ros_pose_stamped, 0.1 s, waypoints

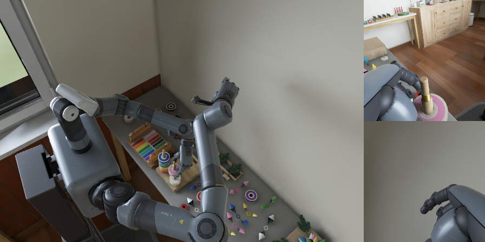R 589 -8 615, 21 57 -79, 83 32 45, 48, tips 17 2 124, 27 90 125, 6 44 75, -13 41 66. L 399 20 148, -48 7 -87, 15 99 0, 35, tips 16 -10 124, 26 -79 125, 6 -45 63, -14 -43 56. Camera 67 -662 1479, 30 55 -78, 88 -48 -1
right_pose: {position: {x: 0.5891, y: -0.0076, z: 0.6145}, orientation: {x: -0.490, y: -0.810, z: -0.316, w: 0.064}}
right_gripper: {position: 0.0479}
right_thumb: {thumb_x: 0.0171, thumb_y: 0.0021, thumb_z: 0.1236}
right_index: {index_x: 0.0275, index_y: 0.0896, index_z: 0.1252}
right_middle: {middle_x: 0.0056, middle_y: 0.0435, middle_z: 0.0747}
right_ring: {ring_x: -0.0131, ring_y: 0.0406, ring_z: 0.0663}
left_pose: {position: {x: 0.3991, y: 0.0196, z: 0.1480}, orientation: {x: -0.072, y: -0.965, z: -0.019, w: 0.250}}
left_gripper: {position: 0.0349}
left_thumb: {thumb_x: 0.0160, thumb_y: -0.0103, thumb_z: 0.1235}
left_index: {index_x: 0.0264, index_y: -0.0787, index_z: 0.1251}
left_middle: {middle_x: 0.0056, middle_y: -0.0448, middle_z: 0.0631}
left_ring: {ring_x: -0.0136, ring_y: -0.0428, ring_z: 0.0562}

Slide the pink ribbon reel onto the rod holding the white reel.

right_pose: {position: {x: 0.5891, y: -0.0069, z: 0.6145}, orientation: {x: -0.489, y: -0.811, z: -0.316, w: 0.065}}
right_gripper: {position: 0.0487}
right_thumb: {thumb_x: 0.0172, thumb_y: 0.0022, thumb_z: 0.1237}
right_index: {index_x: 0.0276, index_y: 0.0898, index_z: 0.1252}
right_middle: {middle_x: 0.0056, middle_y: 0.0443, middle_z: 0.0740}
right_ring: {ring_x: -0.0133, ring_y: 0.0406, ring_z: 0.0664}
left_pose: {position: {x: 0.3989, y: 0.0195, z: 0.1278}, orientation: {x: -0.061, y: -0.966, z: -0.017, w: 0.252}}
left_gripper: {position: 0.0196}
left_thumb: {thumb_x: 0.0199, thumb_y: -0.0312, thumb_z: 0.1216}
left_index: {index_x: 0.0244, index_y: -0.0589, index_z: 0.1211}
left_middle: {middle_x: 0.0056, middle_y: -0.0448, middle_z: 0.0630}
left_ring: {ring_x: -0.0135, ring_y: -0.0429, ring_z: 0.0561}
